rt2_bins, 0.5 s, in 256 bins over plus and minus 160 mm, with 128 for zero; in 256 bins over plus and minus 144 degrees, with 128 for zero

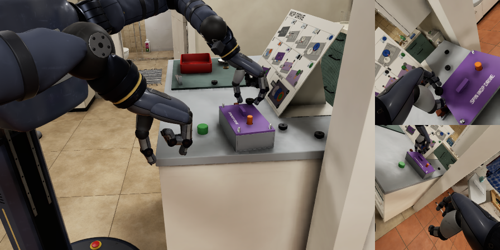R 452 -106 1007, 0 0 -100, 69 72 0, 27, tips 15 17 124, 15 75 125, 6 43 74, -10 41 66, -21 39 59. L 518 313 951, -1 1 -100, -98 -20 1, 32, tips 15 -23 124, 24 -70 125, 6 -71 125, -10 -41 65, -22 -40 58. Base. Camera 655 -511 1286, -34 83 -45, 93 35 -4

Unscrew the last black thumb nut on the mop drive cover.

0 128 128 128 128 128 128 184 128 128 128 128 128 128 128 128 128 128 128 128 128 128 128 129 129 128 128 128 92 170 128 128 128 128 128 128 128 128 128 128 129 128 128 129 129 128 128 128
